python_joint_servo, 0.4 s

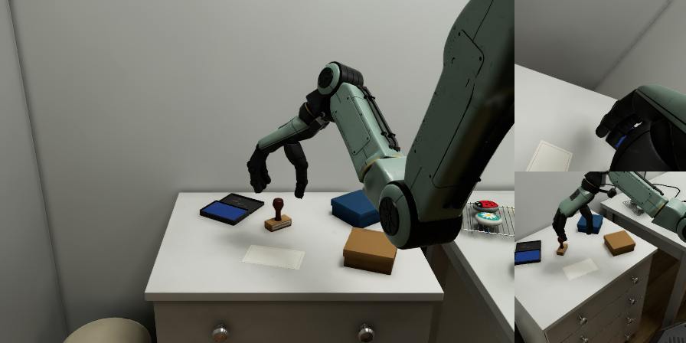R joints 24 17 100 26 -93 -43, 609 -129 161, -3 -1 -100, 90 43 -3, 73, tips 19 12 149, 27 103 150, 5 103 150, -16 102 145. Torso joints 674. Camera -179 562 630, 72 -58 -38, -63 -78 -1
arm.servo_j([0.427, 0.298, 1.749, 0.462, -1.619, -0.744])
arm.gripper.move(0.073)
arm.move_thumb(0.019, 0.012, 0.149)
arm.move_index(0.027, 0.103, 0.150)
arm.move_middle(0.005, 0.103, 0.150)
arm.move_ring(-0.016, 0.102, 0.145)
torso.move(0.674)

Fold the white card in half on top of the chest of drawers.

arm.servo_j([0.460, 0.242, 1.621, 0.519, -1.564, -0.987])
arm.gripper.move(0.054)
arm.move_thumb(0.020, 0.027, 0.148)
arm.move_index(0.027, 0.093, 0.150)
arm.move_middle(0.005, 0.096, 0.149)
arm.move_ring(-0.016, 0.099, 0.145)
